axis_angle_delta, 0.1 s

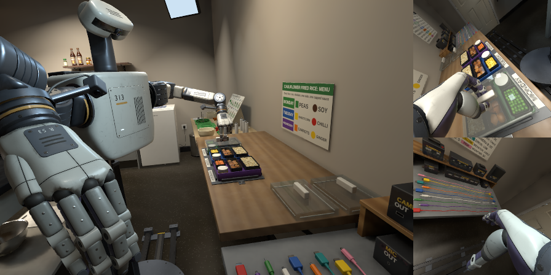R 440 -421 230, 0 0 -100, 98 -18 0, 96, tips 15 -12 123, 21 106 124, 4 106 125, -13 107 122, -28 104 102. L 264 503 73, -1 -1 -100, -52 85 0, 11, tips 15 -33 124, 24 -58 125, 7 -59 125, -10 -43 56, -22 -42 51. Base. Camera 655 -561 400, -40 88 -27, 92 40 -7

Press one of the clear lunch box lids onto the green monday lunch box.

right position: 0.0 0.0 0.1
left position: 0.0 0.0 0.8; rotation: -0.69 -0.71 0.10 0.3; gripper: 0.0; thumb: 0.2 -1.7 -0.6; index: -0.1 0.8 -0.3; middle: -0.1 0.6 -0.3; ring: 0.0 0.0 0.0; little: 0.0 0.0 0.0
base: 0.0 0.0 0.0
